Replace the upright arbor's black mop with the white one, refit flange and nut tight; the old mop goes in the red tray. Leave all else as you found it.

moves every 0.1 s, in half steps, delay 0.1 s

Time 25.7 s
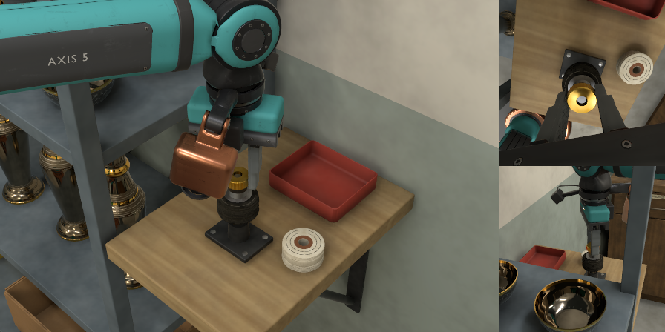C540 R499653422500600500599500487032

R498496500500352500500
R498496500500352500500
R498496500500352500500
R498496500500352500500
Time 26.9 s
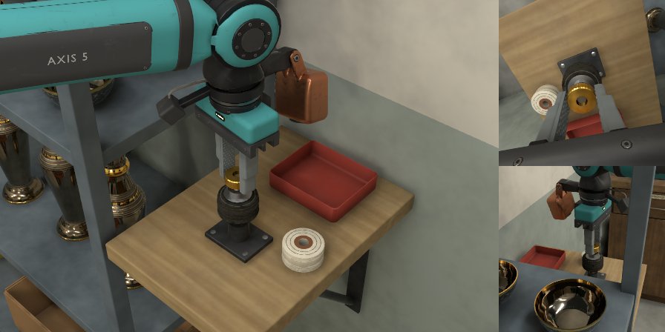C540 R499653422500600500429500571032

R498496500500414500500
R498496500500450500500
hold
hold
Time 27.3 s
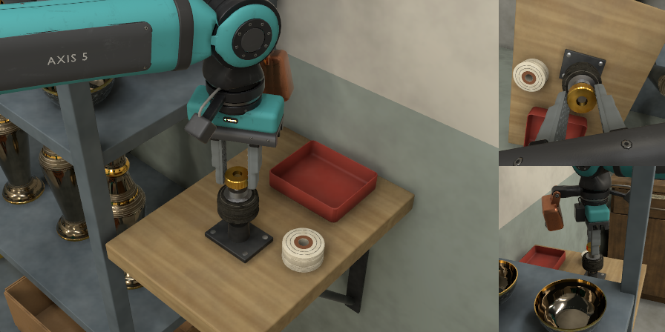C540 R499653422500600500402500522032

hold
hold
R498496500500536500510
R498496500500574500509
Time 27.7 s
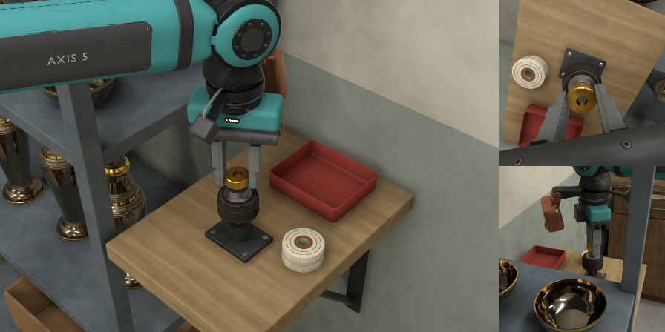C540 R499653422500600500402500518032

R498498500500614500500
R498498500500634500500
R496498500500644500500
R496498500500648500500
